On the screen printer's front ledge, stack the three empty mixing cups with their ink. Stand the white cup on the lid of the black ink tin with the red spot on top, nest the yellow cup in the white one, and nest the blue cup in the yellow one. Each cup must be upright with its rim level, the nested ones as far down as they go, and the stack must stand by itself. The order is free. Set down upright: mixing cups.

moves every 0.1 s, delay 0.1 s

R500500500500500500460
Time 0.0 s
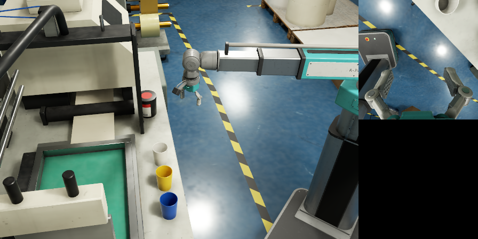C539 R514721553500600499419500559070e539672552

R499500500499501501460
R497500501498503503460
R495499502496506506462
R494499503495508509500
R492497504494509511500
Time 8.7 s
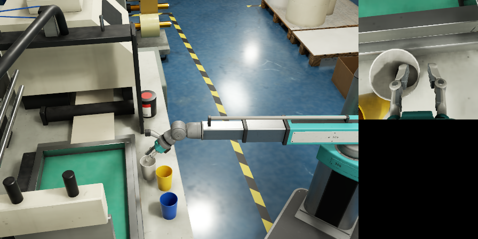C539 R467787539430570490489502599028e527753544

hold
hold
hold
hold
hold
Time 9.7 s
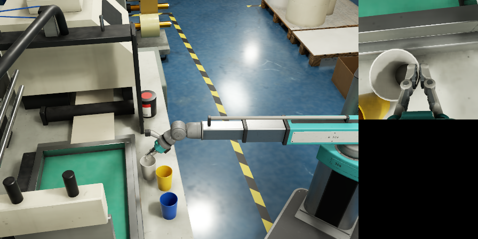C539 R467787539430570490489502599004e527753544

R500493500e500493500
R500486500e500486500
R501479500e501481500
R501474500e502478501
R500470500e503477501
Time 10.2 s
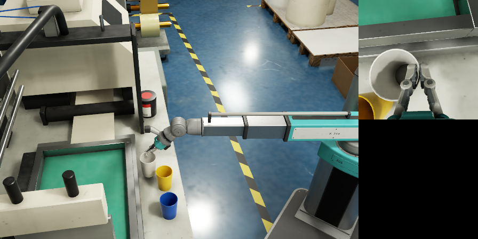C539 R467780539429570490489502599004e527747544

R500471501e502478501
R500473500e501478500
R500473500e501478500
R500473500e500478500
R500474500e500478500
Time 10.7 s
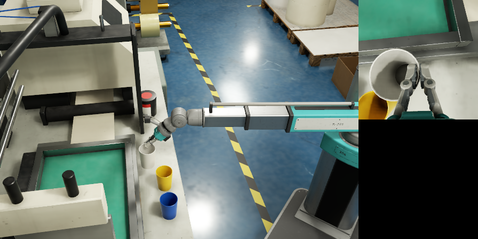C539 R467767539428569490489502599004e527735544

R500473500e500478500
R500474500e500478500
R500477500e499478500
R500483500e497481500
hold
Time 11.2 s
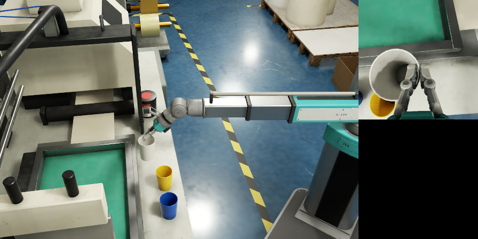C539 R467755539429570490489502599004e527722544

hold
hold
hold
hold
R502499509500501500500
R505499520500503500500
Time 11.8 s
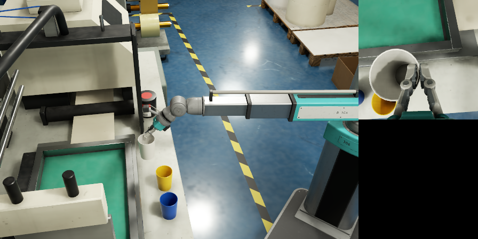C539 R467754539430570490489502599004e527720544

R508499532500504500500
R509499540500505500500
R510500548500506500500
R511500551500507499500
R512500553500507500500
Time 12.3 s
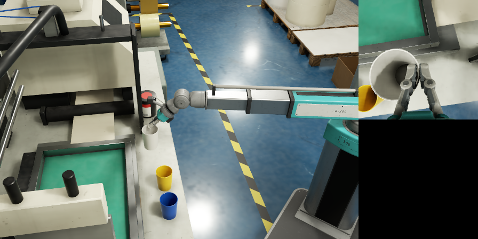C539 R471754557429570496496502600004e531720557

R511500553500507500500
R510500553500508500500
R509499553501508500500
R508499553501507500500
R507500553500507499500
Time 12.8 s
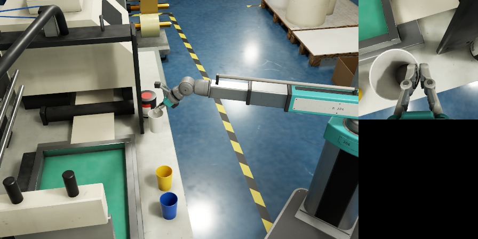C539 R476754585429570505510502599004e536720578

R505500554500507499500
R503499554500507500500
R501499554500507500500
R498500553501507500500
R493500553501507500500
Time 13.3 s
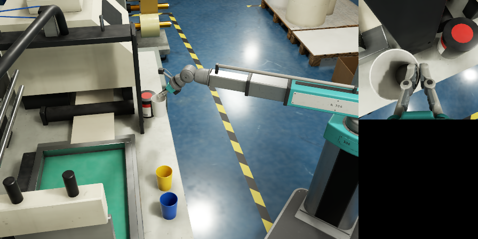C539 R478754614430570514522503597004e536720600

R489500552500508500500
R485500551500508500500
R480500548500507500500
R476499544501506500500
R475499537501506500500
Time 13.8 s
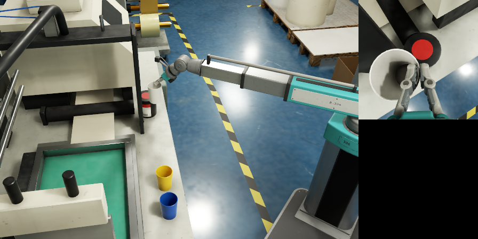C539 R471754642433571523535502594004e528720621

R478499528500505500500
R483499519500503500500
R491499509500502500500
hold
hold
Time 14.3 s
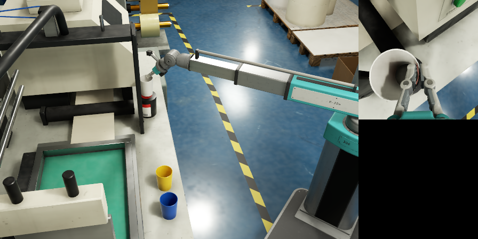C539 R461754656435571528542502591004e516720631

R500500499
R500504500e500504500
R500509500e501509500
R500510500e501511500
R500506500e501507500
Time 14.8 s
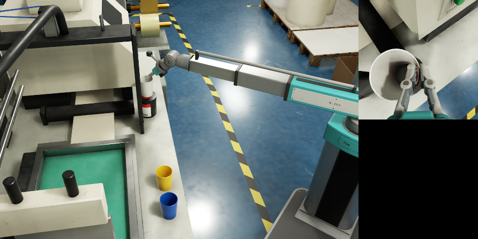C539 R461756655435571529542502591004e516721631

hold
hold
hold
R500500500500500500522
hold
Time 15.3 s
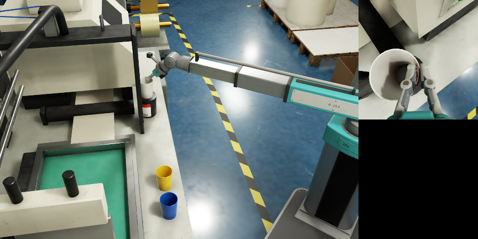C539 R461757655435571528542502591004e516723631

hold
hold
hold
hold
R500497499501500502500
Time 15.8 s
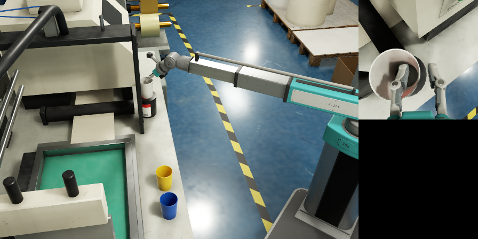C539 R461757655435571528542502591028e516723631

R501492499503500506500
R505487497504500509500
R510483496505500512500
R513483490505499511500
R513487482504498508500
